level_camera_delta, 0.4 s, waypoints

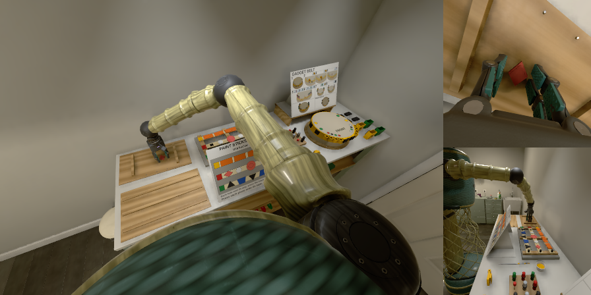R -374 799 605, 0 100 0, -82 0 -57, 47. Base. Head -27 50. Camera 823, 0 76 65, 100 0 0

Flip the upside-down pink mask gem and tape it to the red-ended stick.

R498500500500496500500 B500500500 E501500
